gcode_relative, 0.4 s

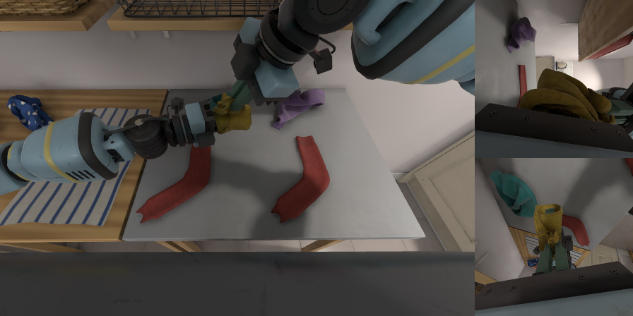R 476 3 237, 21 45 -87, -87 -31 -37, 7. L 508 -11 165, 34 -94 -6, -24 -16 96, 12. Base. Head 0 56. Camera 190 0 467, 56 0 -83, 0 -100 0

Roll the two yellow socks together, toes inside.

T1 G91 G1 X0.5 Y0.2 Z-1.0 A0.0 B0.0 C0.0 S7.3
T2 G91 G1 X0.0 Y-0.1 Z-0.4 A-0.4 B1.4 C-0.1 S14.7
